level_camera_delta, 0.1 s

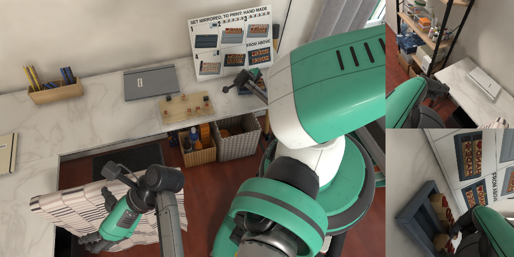R 265 947 917, 60 80 5, -6 -2 100, 10, tips 16 30 125, 15 64 126, 7 45 63, -10 43 56, -22 42 51. L -259 603 189, -72 60 36, 28 -22 93, 96, tips 15 12 123, 21 -106 124, 4 -106 125, -13 -107 122, -28 -104 102. Base. Camera 981, -4 81 58, 100 5 0

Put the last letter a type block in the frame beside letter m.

R500500499500500500490t501503499i500496499m500500500r500499500l500500500 L500500500 B500500500
